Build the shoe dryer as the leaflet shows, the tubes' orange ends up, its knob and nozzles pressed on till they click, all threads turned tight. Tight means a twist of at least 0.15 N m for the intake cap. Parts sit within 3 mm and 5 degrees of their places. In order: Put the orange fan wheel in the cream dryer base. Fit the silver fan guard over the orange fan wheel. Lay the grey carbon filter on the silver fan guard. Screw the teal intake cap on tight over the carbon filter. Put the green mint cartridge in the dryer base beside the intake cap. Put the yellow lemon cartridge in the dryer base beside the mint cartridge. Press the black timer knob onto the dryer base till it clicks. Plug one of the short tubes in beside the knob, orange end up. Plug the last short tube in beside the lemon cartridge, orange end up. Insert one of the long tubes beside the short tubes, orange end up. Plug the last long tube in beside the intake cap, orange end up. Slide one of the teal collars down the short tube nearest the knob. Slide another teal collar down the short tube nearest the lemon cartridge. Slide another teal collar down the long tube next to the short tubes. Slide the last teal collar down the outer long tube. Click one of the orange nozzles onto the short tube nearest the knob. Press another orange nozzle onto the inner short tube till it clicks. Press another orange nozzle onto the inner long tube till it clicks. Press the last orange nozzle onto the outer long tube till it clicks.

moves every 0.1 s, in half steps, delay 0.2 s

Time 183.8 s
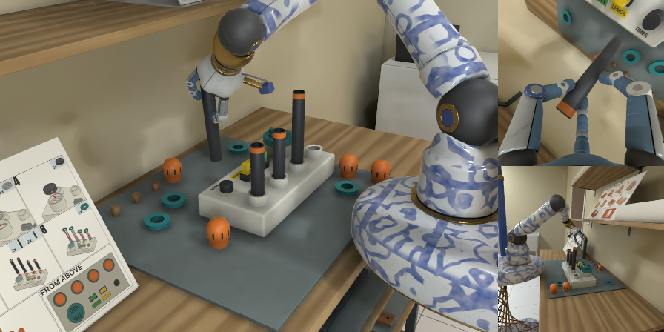C527 R481586508473567569430536438038t500481645i534519647m481514649e562522511

R592462560500518497500e593486506
R595462558500518497500e595492505
R597466553499518498500e595498505
R601472548497520500500e595504502
R595486540497520500500e584510501
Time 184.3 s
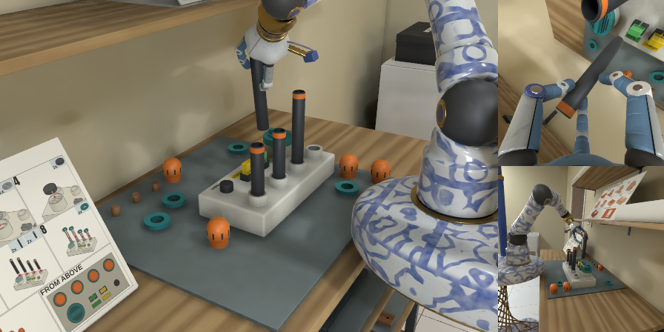C527 R507575525485567572422537449038t500481645i534519647m481514649e588517514

R587502534497518500500e571516500
R569528527499516498500e550516502
R553554519499516498500e526514505
R534570511499514498500e503512510
R518574506499510498500e487510515
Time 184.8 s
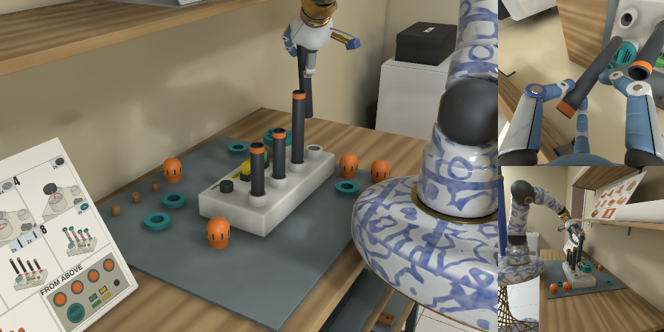C527 R531574535497569572415536462038t500481645i534519647m481514649e610521515

R507558502500506500500e483508514
R502536499498504501500
R502514499
R500504500
hold
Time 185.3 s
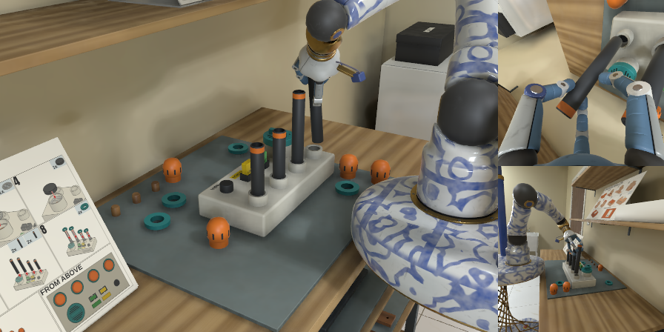C527 R536591537503570572412536469038t500481645i534519647m481514649e608524518

hold
hold
R502500499500500503500
R506502501502500509500
R508504501501500512500
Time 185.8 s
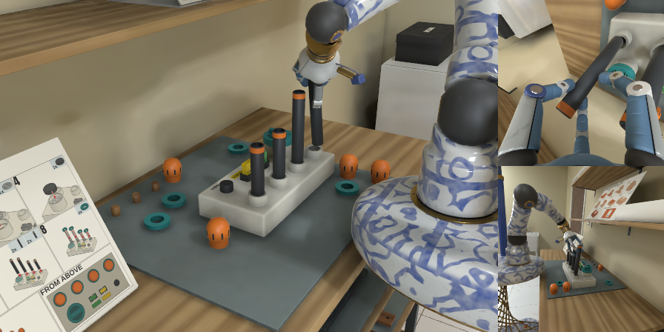C527 R536592537503570571412536469038t500481645i534519647m481514649e608524518

R507508499500500510500
R504510499501500507500
R501508502
R500510500
R500510500
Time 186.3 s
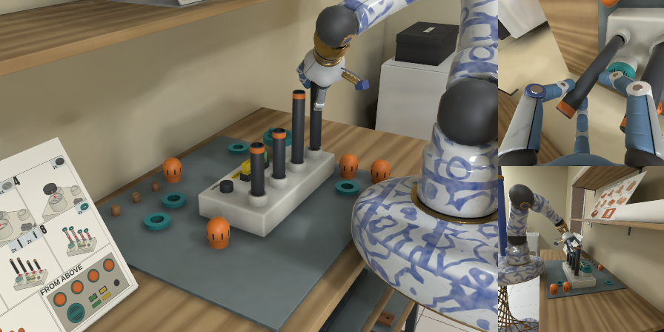C527 R538593537498569572409529469038t500481645i534519647m481514649e613526518

R500510500
R500510500
R500510500
R500510500
R500510500
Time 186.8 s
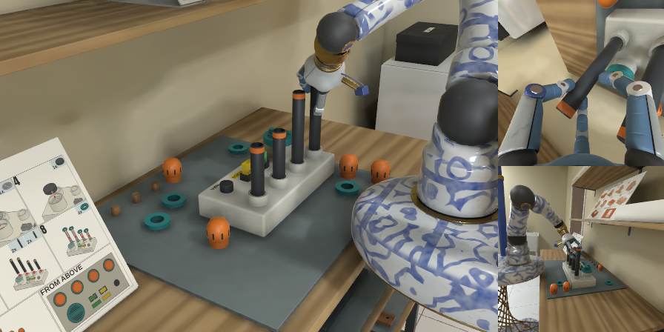C527 R538596537497569572409528469038t500481645i534519647m481514649e612526519

R500510500
R500508500
R500508500
R502506499
hold
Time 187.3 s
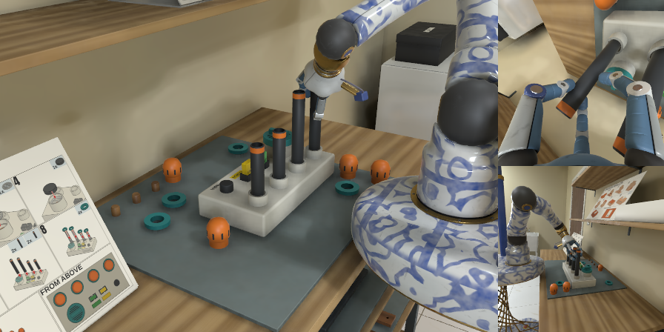C527 R538599538498569572409528469038t500481645i534519647m481514649e611527520

R500500500
hold
hold
Rt500499501m503497499
Rt500501500m501500500
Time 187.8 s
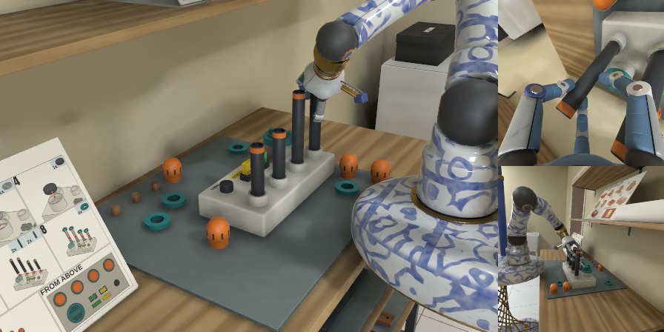C527 R538600537497569572409528469038t500481645i534519647m481514649e610527520

R501496494t500499500i501501500m499500500
R500490487t500499499i502501500m498501500
R501484482t500498499i503502500m497501499
R502480476t500497500i503502500e498494494
R502478473t500488501i507504500m491504499e495494494
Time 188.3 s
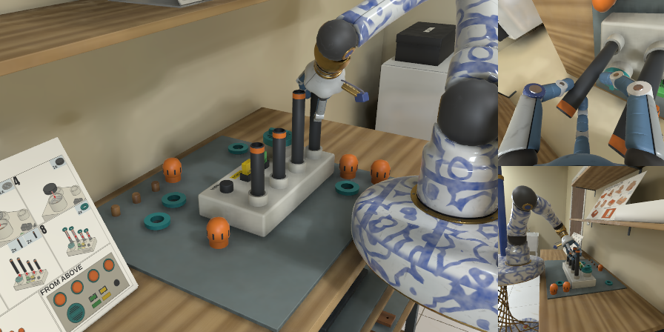C527 R538598536497569572409529469042t500479646i535520647m480516649e610526520

R502476473t500485501i509505500m486505499
R500480474t500487501i506504500m488504499
R502486480t500493500i502501500m493502499
R500492490i498499500m498500499
R500496497i497498500
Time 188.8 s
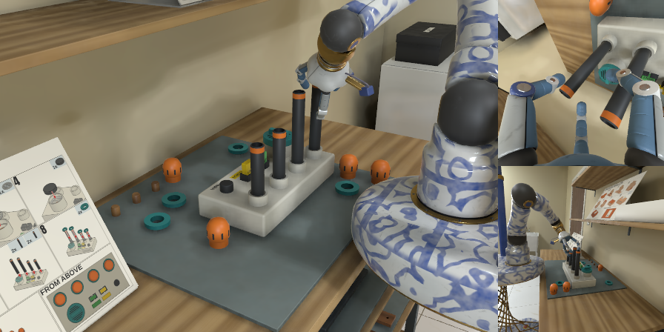C527 R538593528497569572409528469068t500463647i544525647m467520648e610524518

Ri496498500
Ri496498500
Ri496498500
Ri496498500
Ri496498500
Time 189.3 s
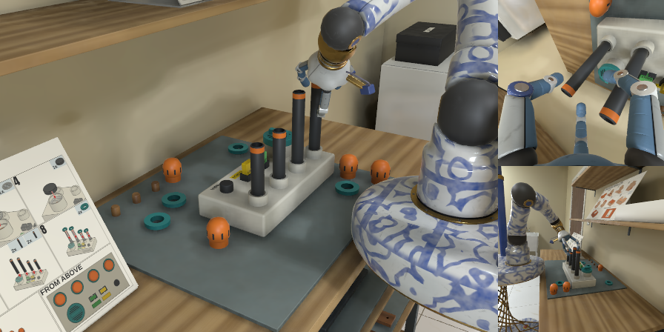C527 R539592528497569572409529469066t500461647i540523647m466520647e610523517

Ri496498500
hold
hold
hold
hold
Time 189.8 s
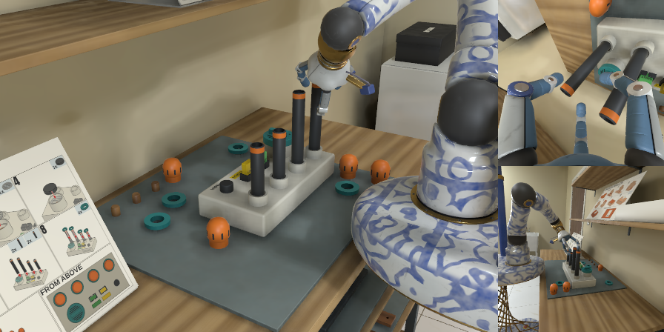C527 R539592528498569572409529469062t500461647i535520647m466520647e610523517

hold
hold
hold
hold
hold
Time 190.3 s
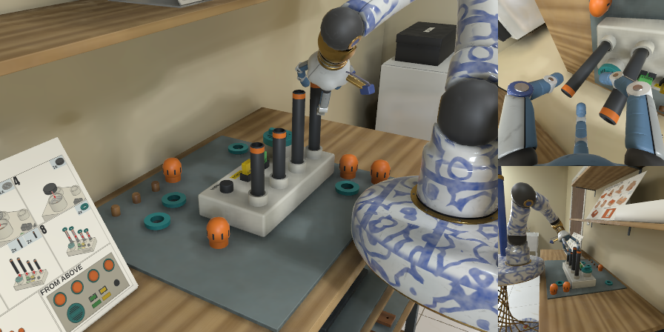C527 R539592528497569572409529469062t500461647i534520647m466520647e610523517

hold
hold
hold
hold
hold
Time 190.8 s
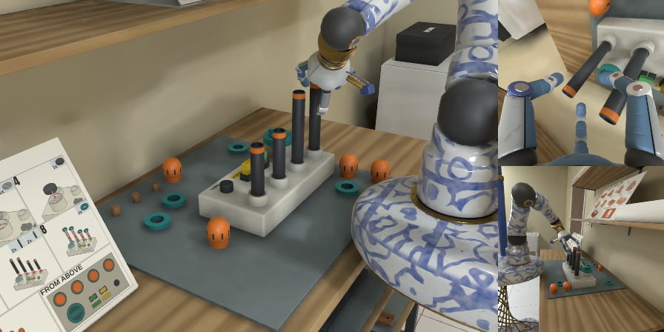C527 R539592528498569572409529469062t500461647i534520647m466520647e610523517

hold
hold
hold
hold
hold
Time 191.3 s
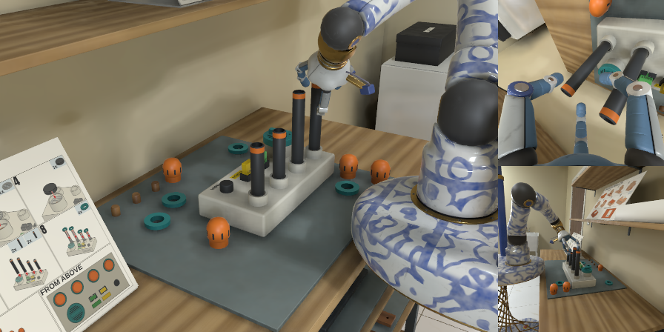C527 R539592528498569572409529469062t500461647i534520647m466520647e610523517

hold
hold
hold
hold
hold
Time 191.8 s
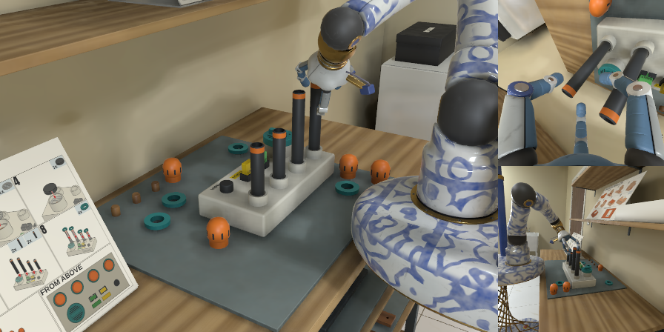C527 R539592528498569572409529469062t500461647i534520647m466520647e610523517

hold
hold
hold
hold
hold
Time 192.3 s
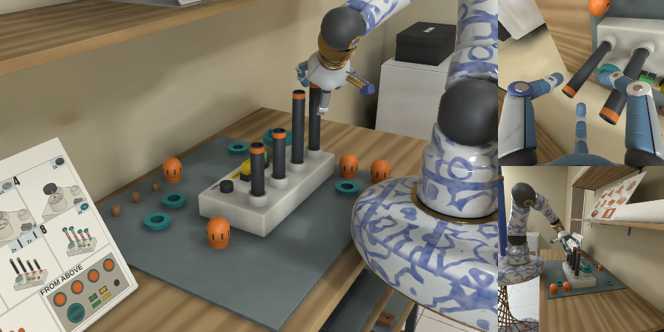C527 R539592528498569572409529469062t500461647i534520647m466520647e610523517

hold
Rt500494500i497498500m495503500
Rt500488500i495497501m490505501
Rm490505501
Ri495497501m490505500
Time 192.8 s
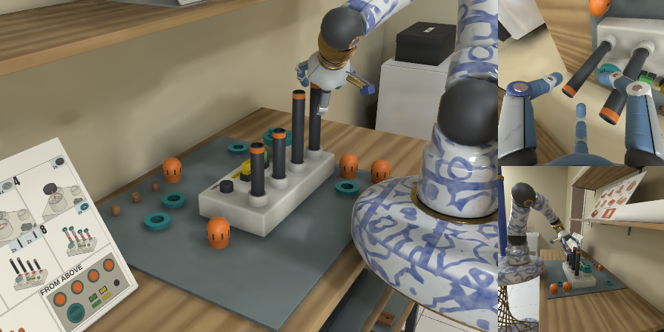C527 R539592528497569572409529469065t500458647i533519647m464521647e610523517

Ri494497500m490506500
Ri494496499m490506499
Ri493496499m491506499
Ri494496499m494504499
Ri494497499
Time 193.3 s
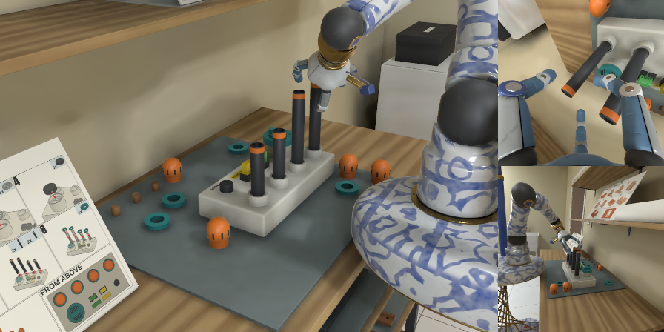C527 R539592528497569572409529469076t500450646i525514647m448530647e610523517

Rm498501500
hold
hold
R493498508499494496500
R487494515498488494500
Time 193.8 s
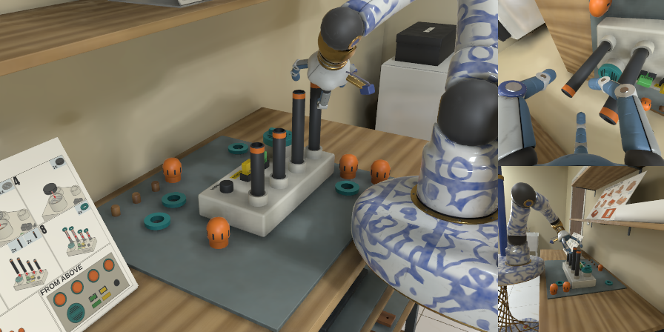C527 R539592528497569572409529469075t500450647i519511646m444533647e610523517

R483482521497484492500
R482468522495478491500
R480454520496474488500
R482448519496472488500e525516503
R478456524497470487500
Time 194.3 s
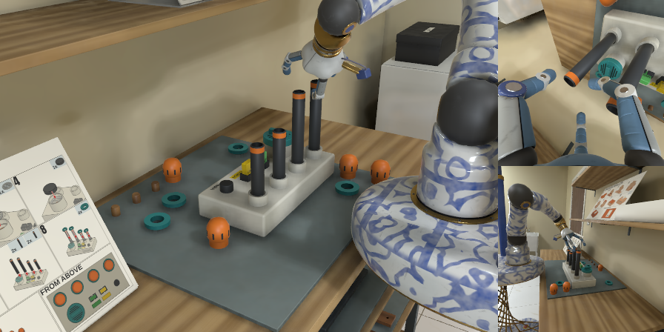C527 R534587532492572569417534455075t500449647i518511646m443533647e613525518

R475472532499468488500
R465490540499464488500
R458508548499462488500
R452526555500460490500e495544532
R447540559500460490500e490550536
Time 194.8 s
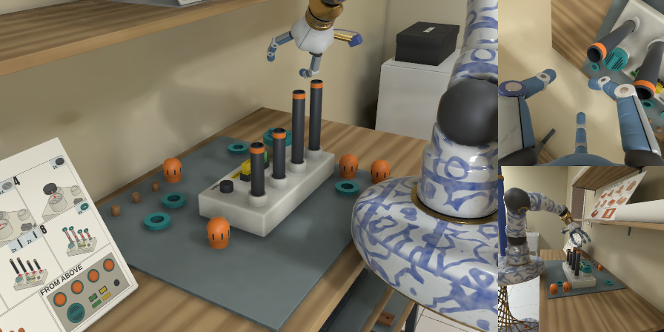C527 R526579541481576562440541431075t500449647i518511646m443533647e618530520

R450552559503460490500e487550533
R450560559504460492500e487554533
R451562558507460492500e488554530
R455566556507460492500e488556527
R458572553509460493500e488558524
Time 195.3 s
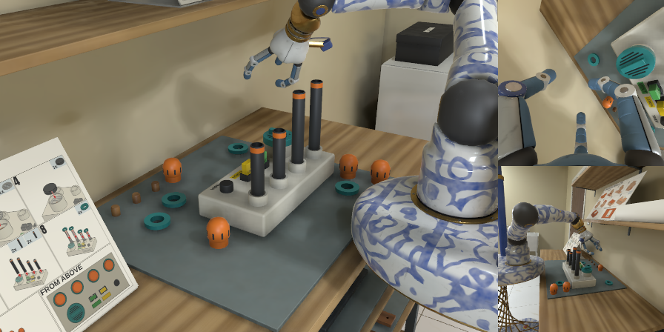C527 R512592557467578552474546415075t500449647i518511646m443533647e615543529

R464576551509462493500e489554521
R466580547511462491500e488556520
R467584546512462493500e485554517
R470588543514462492500e485552514
R474584541514464492500e484554512
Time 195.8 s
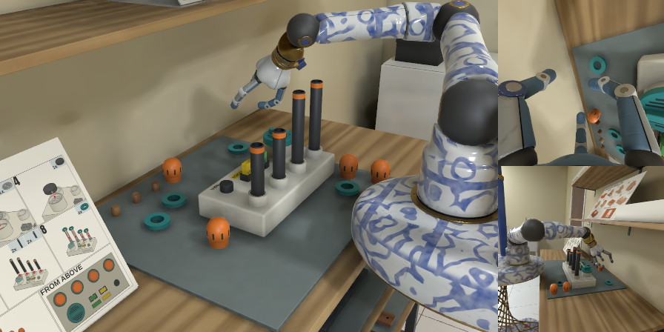C527 R501613571456578544511554416075t500449647i518511646m443533647e610558536

R474582538514466495500e483554511
R476576531512468496500e483546508
R482560522510476497500e488534504
R485546514509482498500e490530503
R491528507504488499500e496518501
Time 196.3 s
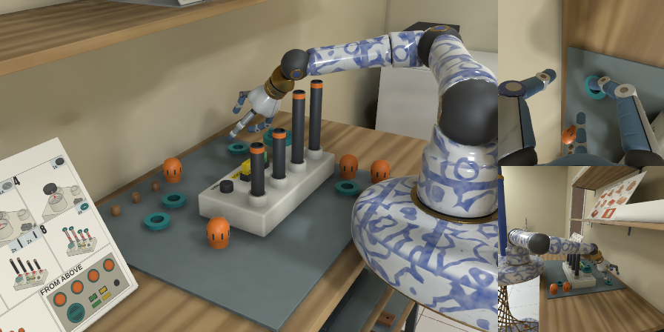C527 R493635582447576537539561431075t500449647i518511646m443533647e605572539

R495516504503494500500
R497506500
hold
hold
hold
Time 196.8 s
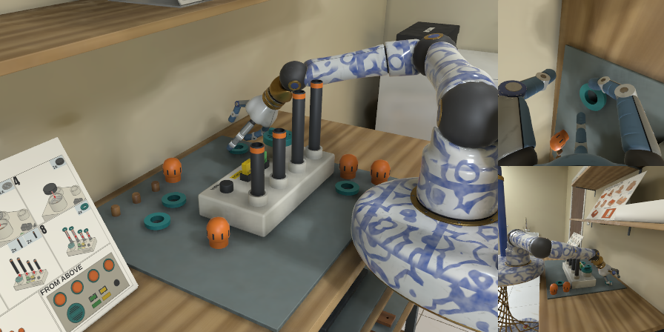C527 R491640583445575536545563436075t500449647i518511646m443533647e603576539

hold
R500510503
R499522506500498500500
R498522504
R498518501
R500510500
hold
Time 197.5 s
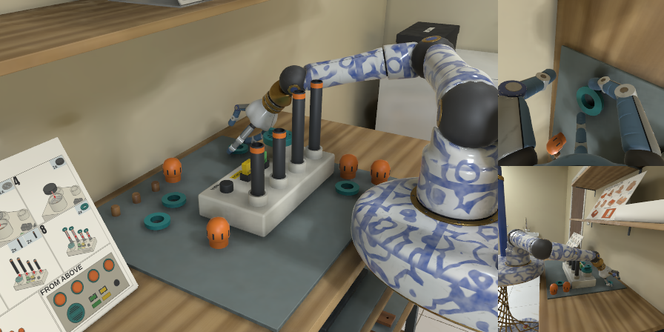C527 R491644584445575535545563437075t500449647i518511646m443533647e603578540

hold
Ri496497501m508496501
Rm510495501
Ri496497500
R500500500
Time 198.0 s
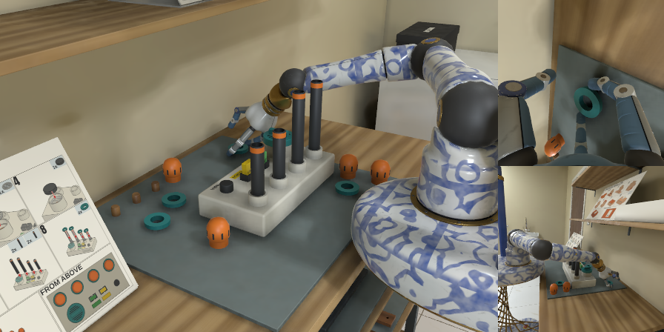C527 R491645584445575535545563437072t500449647i517510647m446531647e602579540

Ri495499498m504498500
Ri493499497
Ri491499497
Ri491500497
Ri491501497
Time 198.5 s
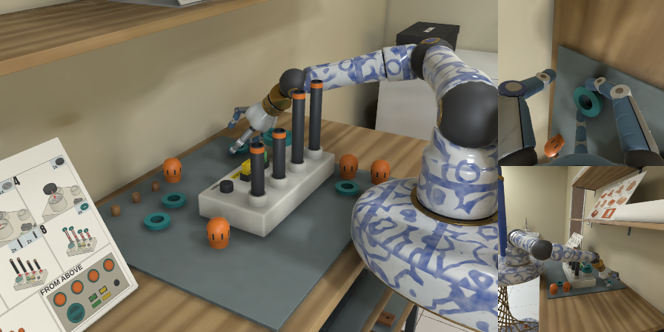C527 R491645584445575536545563437066t500449647i514507646m450529648e602579540

Ri492503498
hold
hold
R498482501
R494462505e496486501
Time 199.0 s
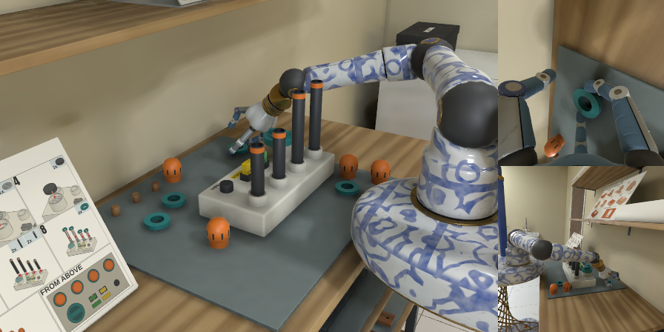C527 R491645584445575536545563437066t500449647i511508646m448530647e602579540

R481450515e481482502
R470446523e468474502
R464442523e461478502
R465442520
R473456514
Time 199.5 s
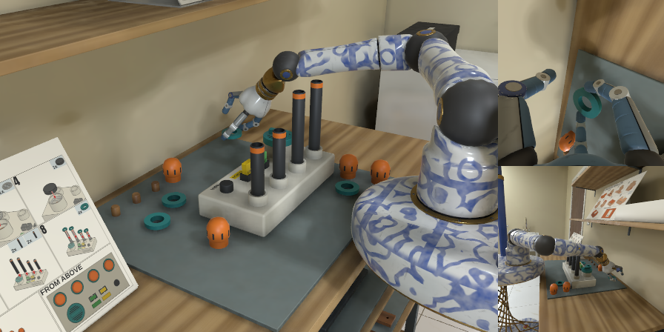C527 R486633588445575535545563437067t500449647i511508646m448530647e599574540

R482468509
R494484505
hold
hold
R500500500
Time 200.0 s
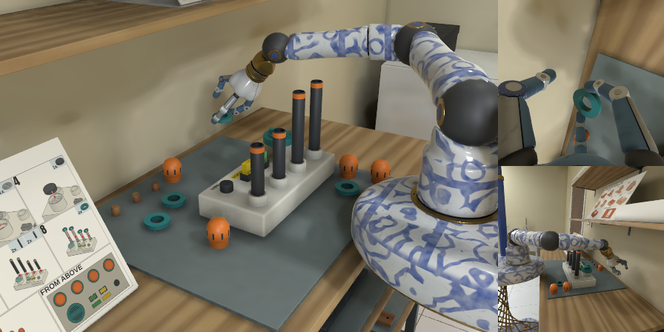C527 R481625590445575535545563437067t500449647i511508646m448530647e592570540

B498505500
B496514500
B493524500
B490532500
B488539500
B487542500
